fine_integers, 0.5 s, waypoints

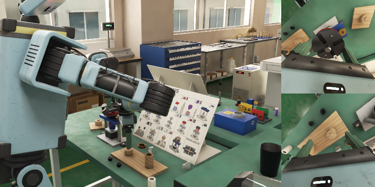R 312 -201 91, 0 0 -100, 47 88 0, 107. L 376 -2 182, 1 0 -100, 71 70 1, 94. Base. Camera -389 -1135 643, 62 73 -28, 76 -65 -2
31223,-20131,9128,-7594,-30468,-33,10652,37591,-227,18223,12108,28952,81,9405,0,0,0

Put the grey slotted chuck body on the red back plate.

31159,-20164,9198,-7595,-30470,-33,10652,37591,-227,17423,12094,28947,79,8404,10,10,1
